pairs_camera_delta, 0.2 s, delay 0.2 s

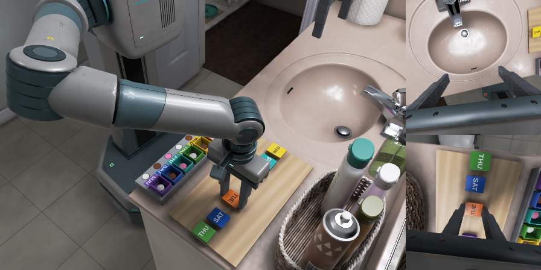R 74 148 804, 1 67 74, -76 -48 44, 43. L 357 -313 934, 0 67 74, -70 53 -48, 128. Camera 726, 0 -67 -74

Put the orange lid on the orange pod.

R: position x=-2 y=-17 z=-14 rotation rx=+0.0 ry=+0.1 rz=+0.0 grip=-6 | L: rotation rx=+0.0 ry=+0.0 rz=+0.0
